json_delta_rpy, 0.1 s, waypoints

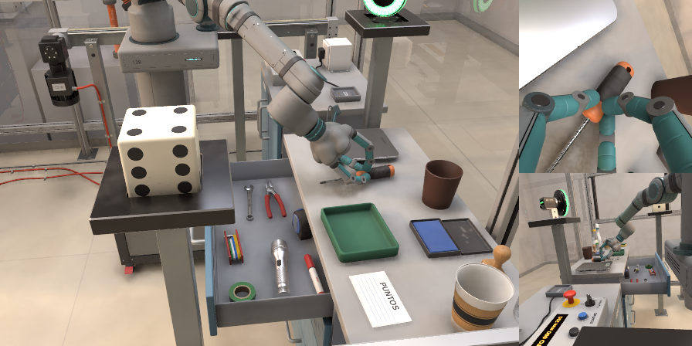R 673 573 174, 0 74 -67, 88 31 35, 10, tips 0 -19 176, 4 3 169, -16 12 176. Camera 1642 194 836, -83 9 -55, 11 99 -1

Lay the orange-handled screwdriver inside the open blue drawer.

{"arm": {"position": {"x": 0.6, "y": -81.8, "z": -1.5}, "rotation": {"roll": -0.7, "pitch": 0.3, "yaw": 11.0}, "grip": 0.00, "thumb": {"thumb_x": -1.0, "thumb_y": 23.1, "thumb_z": -14.0}, "index": {"index_x": -1.0, "index_y": 1.1, "index_z": 1.0}, "middle": {"middle_x": 21.0, "middle_y": -26.0, "middle_z": -21.0}}}
